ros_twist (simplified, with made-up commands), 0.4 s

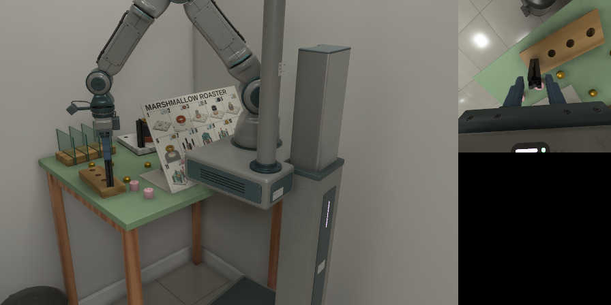R 386 333 137, 0 0 -100, 80 -60 0, 36. Base. Camera -640 1029 617, 58 -73 -37, -78 -62 2

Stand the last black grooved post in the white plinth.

twist: {linear: {x: 0.000, y: 0.001, z: -0.044}, angular: {x: 0.00, y: 0.00, z: 0.00}}
gripper: {position: 0.036}
cmd_vel: {linear: {x: 0.000, y: 0.000}, angular: {z: 0.000}}
